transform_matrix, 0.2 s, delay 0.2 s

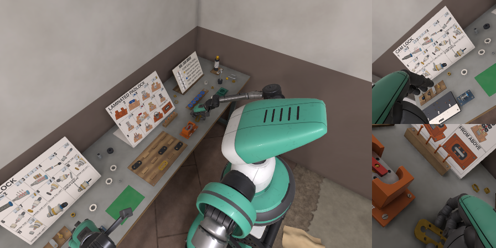R 508 -383 -2, -1 -1 -100, 98 22 -1, 16, tips 17 25 107, 17 67 108, 6 43 72, -10 40 63, -21 39 57. L 328 498 381, 0 0 -100, -100 0 0, 96, tips 15 12 123, 21 -106 124, 4 -106 125, -13 -107 122, -28 -104 102. Base. Camera 12 469 1127, 37 -52 -77, -82 -57 0
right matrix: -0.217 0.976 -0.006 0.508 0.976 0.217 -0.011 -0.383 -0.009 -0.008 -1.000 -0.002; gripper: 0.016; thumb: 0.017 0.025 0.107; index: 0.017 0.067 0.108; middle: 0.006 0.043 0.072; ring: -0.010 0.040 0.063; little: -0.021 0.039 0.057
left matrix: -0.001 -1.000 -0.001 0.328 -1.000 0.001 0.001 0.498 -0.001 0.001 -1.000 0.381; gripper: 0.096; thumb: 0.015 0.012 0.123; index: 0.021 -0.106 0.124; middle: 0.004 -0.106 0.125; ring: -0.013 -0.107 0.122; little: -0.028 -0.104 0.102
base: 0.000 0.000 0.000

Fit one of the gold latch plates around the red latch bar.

right matrix: -0.213 0.977 -0.005 0.509 0.977 0.213 -0.011 -0.383 -0.009 -0.007 -1.000 0.023; gripper: 0.001; thumb: 0.017 0.028 0.105; index: 0.018 0.061 0.106; middle: 0.006 0.044 0.067; ring: -0.010 0.040 0.059; little: -0.021 0.040 0.054
